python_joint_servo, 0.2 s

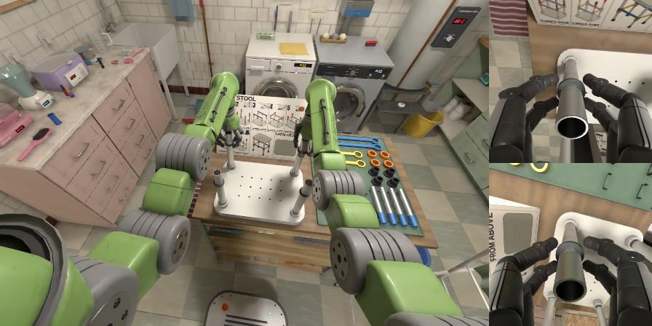R joints -5 51 9 49 53 -140 -137, 676 -147 202, 0 -1 -100, -96 -27 1, 32, tips 18 -23 147, 18 25 146, -18 24 146, -18 -23 147. L joints -4 44 47 3 38 -115 135, 676 154 202, 0 0 -100, 5 -100 0, 30, tips 19 23 147, 18 -23 147, -18 -24 147, -18 23 147. Torso joints 806. Base. Head 8 52. Camera 111 10 805, 61 8 -79, 14 -99 0
right.servo_j([-0.087, 0.884, 0.161, 0.853, 0.931, -2.439, -2.394])
right.gripper.move(0.032)
right.move_thumb(0.018, -0.023, 0.147)
right.move_index(0.018, 0.025, 0.146)
right.move_middle(-0.018, 0.024, 0.146)
right.move_ring(-0.018, -0.023, 0.147)
left.servo_j([-0.075, 0.769, 0.817, 0.058, 0.664, -2.007, 2.361])
left.gripper.move(0.030)
left.move_thumb(0.019, 0.023, 0.147)
left.move_index(0.018, -0.023, 0.147)
left.move_middle(-0.018, -0.024, 0.147)
left.move_ring(-0.018, 0.023, 0.147)
torso.move(0.806)
base.move(0.000, 0.000, 0.000)
head.move(0.137, 0.908)

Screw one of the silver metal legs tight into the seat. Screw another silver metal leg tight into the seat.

right.servo_j([-0.087, 0.884, 0.162, 0.853, 0.931, -2.440, -2.403])
right.gripper.move(0.025)
right.move_thumb(0.018, -0.018, 0.147)
right.move_index(0.018, 0.021, 0.146)
right.move_middle(-0.018, 0.020, 0.146)
right.move_ring(-0.018, -0.018, 0.147)
left.servo_j([-0.075, 0.775, 0.812, 0.054, 0.663, -2.004, 2.378])
left.gripper.move(0.021)
left.move_thumb(0.019, 0.018, 0.147)
left.move_index(0.018, -0.017, 0.147)
left.move_middle(-0.018, -0.019, 0.147)
left.move_ring(-0.018, 0.017, 0.147)
